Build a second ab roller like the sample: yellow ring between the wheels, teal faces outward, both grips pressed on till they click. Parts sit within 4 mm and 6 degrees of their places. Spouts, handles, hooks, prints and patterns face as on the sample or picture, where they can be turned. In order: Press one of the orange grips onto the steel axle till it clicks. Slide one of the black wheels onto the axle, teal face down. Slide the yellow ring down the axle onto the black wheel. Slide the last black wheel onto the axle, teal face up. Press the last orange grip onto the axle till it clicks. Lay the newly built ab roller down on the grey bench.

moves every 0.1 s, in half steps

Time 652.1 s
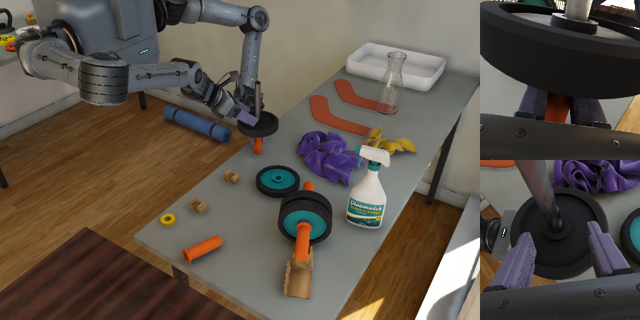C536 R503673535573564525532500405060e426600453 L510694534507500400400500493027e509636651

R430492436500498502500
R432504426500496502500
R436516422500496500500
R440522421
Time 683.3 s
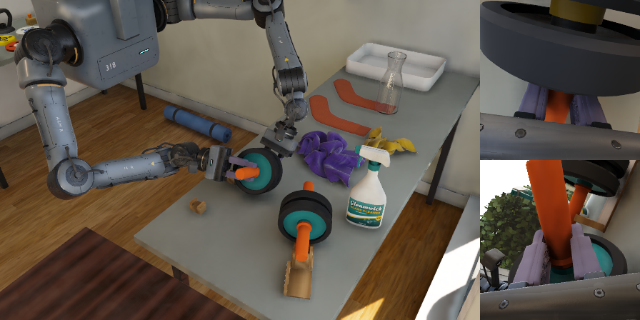C536 R505682477590499456478585452027e387672460 L512702500455582465419479554027e520607589

R491534477525498491519 L497502490526502489500
R497516492513498494500 L501494496513502492500
hold
hold
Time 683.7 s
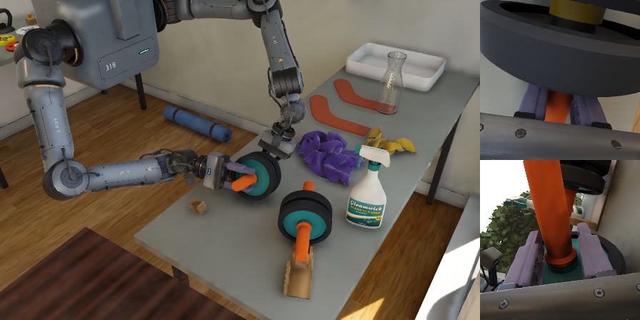C536 R504687474590500456482591464046e384673460 L512703499460589477418476552027e516603580

hold
hold
hold
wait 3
R500498498
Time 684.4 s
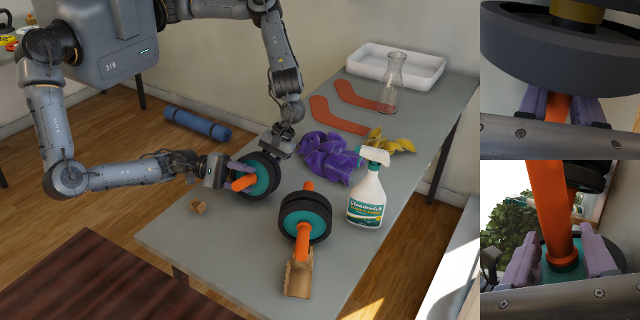C536 R504687474590500456482591463046e384672460 L512703499460589477418477552027e516603580

hold
hold
hold
R486498502500500500506
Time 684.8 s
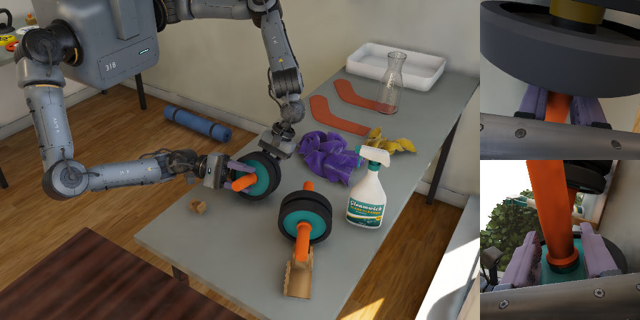C536 R503686474590500456482591463046e384672460 L512703499460589477418477552027e517603580

R469494502
R449488501
R436478499
R430466492e438492481 L499494496506500497500
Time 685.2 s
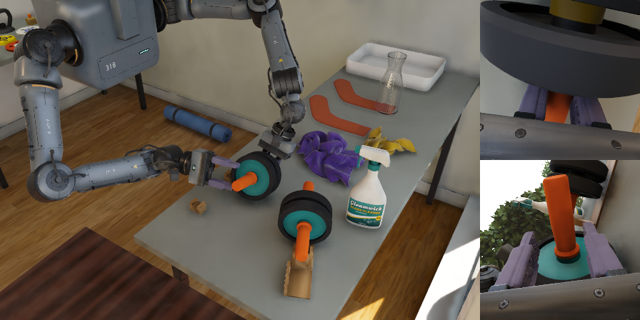C536 R491683474590500457482591463052e376671457 L512703499460589477418476552027e517603580

R433456485e436486479 L499488494515500492500
R441450477 L497486492522500489500
R451450477 L495484489526500489500
R464460483 L495484489526500487500
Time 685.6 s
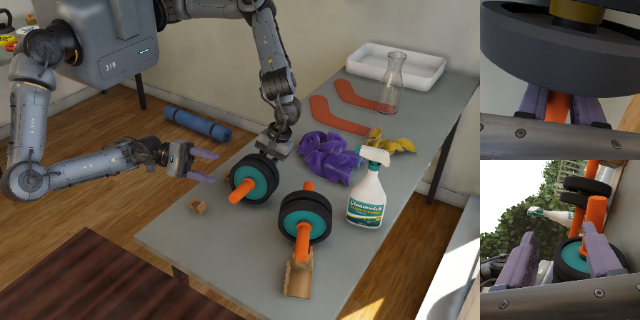C536 R480673470590500456482591463052e363667451 L511700498467594492416475547027e510599569

R476472486 L495484489524500487500
R489486494 L497490490522500489500e452510439
L497492490519500491500e459520446
L497494494
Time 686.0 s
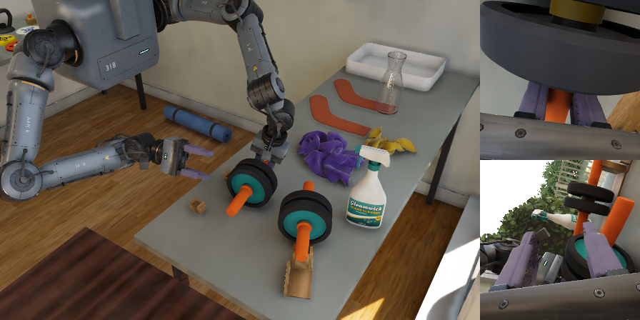C536 R476669469590500456482591463052e360664449 L510698495477597510413475543027e499599554

L498498500
hold
hold
L500502500502500500521
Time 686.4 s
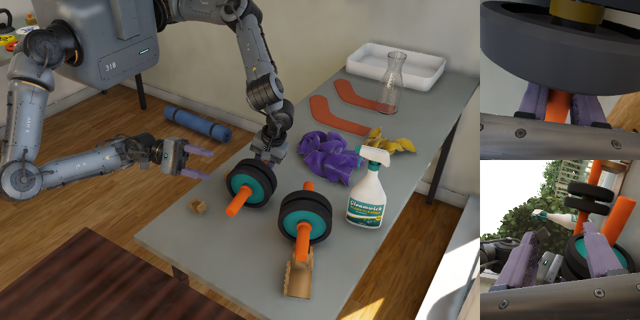C536 R476669469590500456482591463052e360665449 L510698495477597511413474543027e499599554

hold
hold
hold
hold
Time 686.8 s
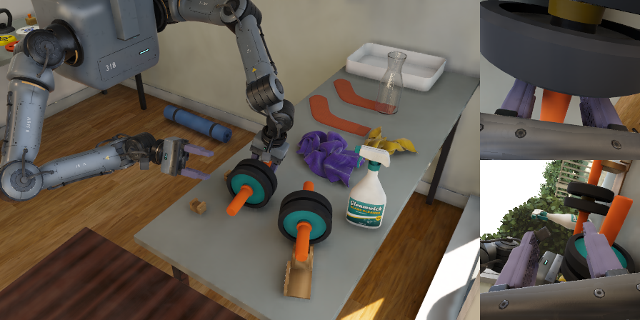C536 R476670469590500456482591463052e360665449 L510698495476597511413474542048e498600553

hold
L500498500500500500510
L504484499
L510464497
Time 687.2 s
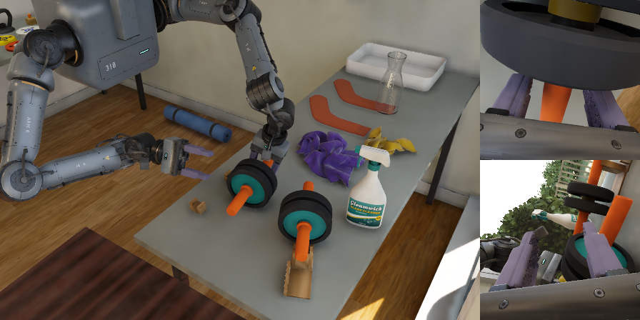C536 R476670469590500456482591463052e360665449 L511696495476597511413474542058e498599553

L516440502
L522424513
L526422528
L525428538
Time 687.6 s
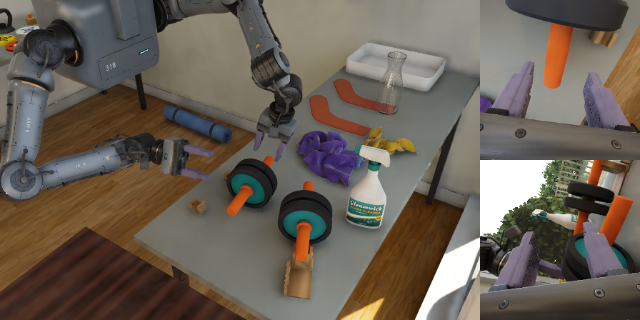C536 R476669469590500456482591463052e360664449 L515682498477597511413474543058e499589557

L517446537
L511464526500500500500
L506482513
hold
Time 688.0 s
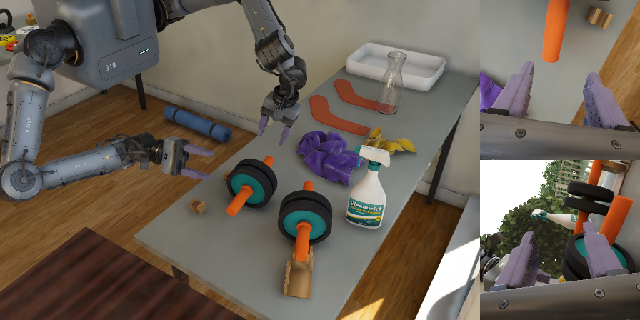C536 R476669469590500456482591463052e360664449 L518673504477597511413474542058e502582563

hold
hold
hold
hold
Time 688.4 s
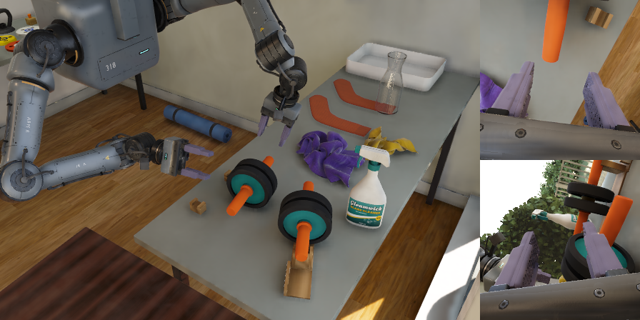C536 R476669469590500456482591463052e360665449 L518673504477597511413474542058e502582563

hold
hold
hold
hold
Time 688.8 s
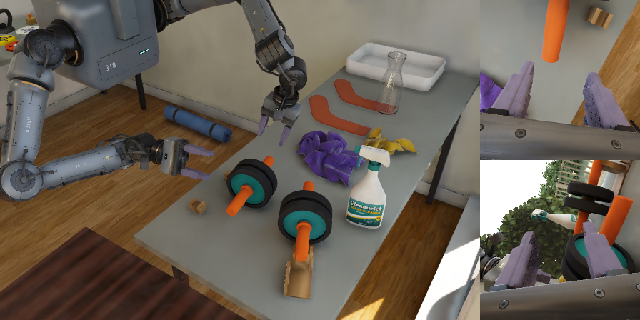C536 R476669469590500456482591463052e360665449 L518673504477597511413474542058e502582563

done
